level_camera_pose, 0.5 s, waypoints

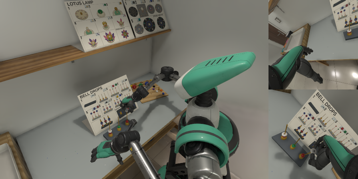R -49 738 816, -1 100 0, -85 -1 52, 10, tips 17 30 106, 18 64 108, 7 45 63, -10 43 56, -22 42 51. L -111 652 411, 1 100 -1, 95 -1 -31, 96, tips 15 12 123, 21 -106 124, 4 -106 125, -13 -107 122, -28 -104 102. Base. Camera 883, 0 56 83, 100 0 0
R488685454499600500415499552010t500500500i500500500m500500500r500500500l500500500 L472663353501600499595499469096t500500500i500500500m500500500r500500500l500500500 B500500500

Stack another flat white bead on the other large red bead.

R488688455499600500415499553000t499503499i501494496r501499500l501500500 L472663353500600500595500469096
